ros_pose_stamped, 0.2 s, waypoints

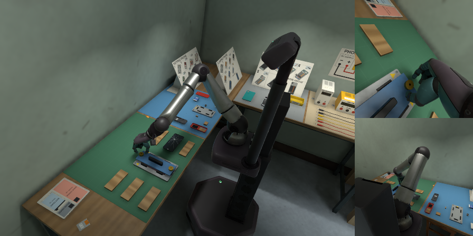R 515 289 58, 0 -1 -100, 95 31 0, 22, tips 14 21 124, 15 72 125, 7 43 74, -10 41 67, -21 39 60. Base. Camera 15 1042 1012, 29 -73 -62, -91 -40 5
pose: {position: {x: 0.5152, y: 0.2886, z: 0.0585}, orientation: {x: 0.588, y: 0.809, z: -0.003, w: 0.001}}
gripper: {position: 0.0221}
thumb: {thumb_x: 0.0145, thumb_y: 0.0206, thumb_z: 0.1240}
index: {index_x: 0.0154, index_y: 0.0722, index_z: 0.1252}
middle: {middle_x: 0.0067, middle_y: 0.0431, middle_z: 0.0739}
ring: {ring_x: -0.0099, ring_y: 0.0407, ring_z: 0.0665}
little: {little_x: -0.0211, little_y: 0.0395, little_z: 0.0598}
base: {forward: 0.0000, left: 0.0000, turn_left: 0.000}

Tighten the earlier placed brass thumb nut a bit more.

pose: {position: {x: 0.5149, y: 0.2897, z: 0.0487}, orientation: {x: 0.588, y: 0.809, z: -0.002, w: 0.000}}
gripper: {position: 0.0219}
thumb: {thumb_x: 0.0146, thumb_y: 0.0203, thumb_z: 0.1239}
index: {index_x: 0.0151, index_y: 0.0726, index_z: 0.1247}
middle: {middle_x: 0.0067, middle_y: 0.0431, middle_z: 0.0741}
ring: {ring_x: -0.0099, ring_y: 0.0407, ring_z: 0.0659}
little: {little_x: -0.0217, little_y: 0.0395, little_z: 0.0594}
base: {forward: -0.0001, left: 0.0001, turn_left: 0.000}
